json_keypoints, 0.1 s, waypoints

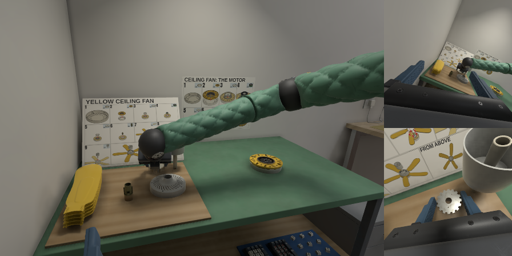R 886 -153 44, 56 -46 -68, -63 -77 0, 60. L 508 285 213, 91 -41 8, -42 -89 20, 110. Base. Camera 277 292 416, 66 -69 -29, -72 -69 3
{"right": {"points": [818.3, -97.5, 126.6, 911.2, -122.1, 44.5, 860.9, -183.6, 44.5]}, "left": {"points": [399.1, 334.2, 203.9, 480.9, 227.2, 226.0, 535.3, 342.5, 200.5]}, "base": [0.0, 0.0, 0.000]}

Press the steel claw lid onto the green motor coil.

{"right": {"points": [793.8, -78.4, 144.8, 882.4, -108.2, 62.9, 841.7, -158.9, 63.1]}, "left": {"points": [398.9, 333.4, 204.0, 481.9, 227.2, 225.5, 534.9, 343.2, 200.2]}, "base": [-0.2, 0.1, 0.000]}
